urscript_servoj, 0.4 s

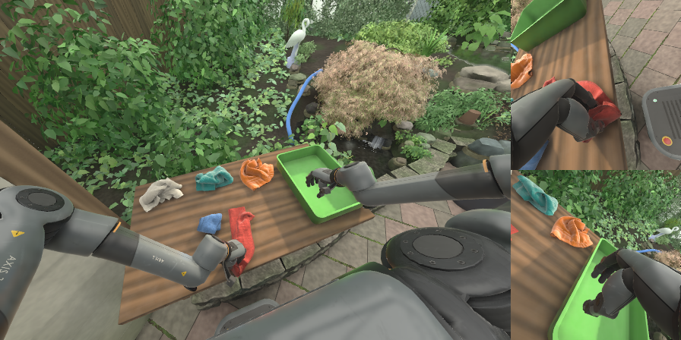R joints 45 108 -97 123 0 -18 100, 440 -399 174, 0 0 -100, 100 0 0, 45, tips 16 16 124, 26 77 125, 6 78 125, -15 78 121. L joints 78 30 -130 114 20 -36 80, 320 -6 30, -13 27 -95, -45 84 30, 8, tips 17 -35 123, 25 -58 124, 6 -61 124, -13 -56 121. Torso joints 771. Base. Camera 125 -27 745, 64 -23 -73, -33 -94 0
servoj([0.7900, 1.8899, -1.6940, 2.1476, 0.0081, -0.3179, 1.7420]) # right
rq_move(136) # right
set_thumb([0.016, 0.016, 0.124]) # right
set_index([0.026, 0.077, 0.125]) # right
set_middle([0.006, 0.078, 0.125]) # right
set_ring([-0.015, 0.078, 0.121]) # right
servoj([1.3694, 0.5320, -2.2618, 1.9830, 0.3458, -0.6308, 1.3985]) # left
rq_move(233) # left
set_thumb([0.017, -0.035, 0.123]) # left
set_index([0.025, -0.058, 0.124]) # left
set_middle([0.006, -0.061, 0.124]) # left
set_ring([-0.013, -0.056, 0.121]) # left
set_torso([0.771])
set_base([0.000, 0.000, 0.0000])

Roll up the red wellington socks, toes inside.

servoj([0.7893, 1.8897, -1.6940, 2.1456, 0.0060, -0.3156, 1.7442]) # right
rq_move(135) # right
set_thumb([0.017, 0.017, 0.124]) # right
set_ring([-0.015, 0.077, 0.121]) # right
servoj([1.4940, 0.4205, -2.2775, 1.9677, 0.6282, -0.6203, 1.3377]) # left
rq_move(255) # left
set_thumb([0.019, -0.048, 0.119]) # left
set_index([0.024, -0.052, 0.122]) # left
set_middle([0.006, -0.056, 0.122]) # left
set_ring([-0.013, -0.055, 0.121]) # left
set_base([0.000, 0.000, -0.0002])
